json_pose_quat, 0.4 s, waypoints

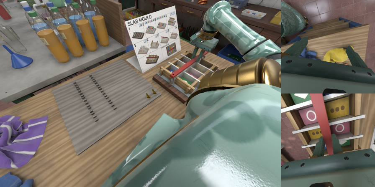R 247 -645 943, -1 0 -100, 99 -13 -1, 21. L 204 578 1013, 1 0 -100, 58 82 1, 110. Base. Head -48 54. Camera 137 -54 1310, 39 -44 -81, -74 -67 0
{"right": {"position": [0.247, -0.645, 0.943], "rotation": [0.003, -0.751, -0.660, 0.007], "gripper": 0.021}, "left": {"position": [0.204, 0.578, 1.013], "rotation": [0.005, 0.302, 0.953, 0.001], "gripper": 0.110}, "base": [0.000, 0.000, 0.000], "head": [-0.837, 0.943]}

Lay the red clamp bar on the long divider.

{"right": {"position": [0.247, -0.646, 0.933], "rotation": [0.003, -0.751, -0.660, 0.006], "gripper": 0.009}, "left": {"position": [0.205, 0.578, 1.012]}}
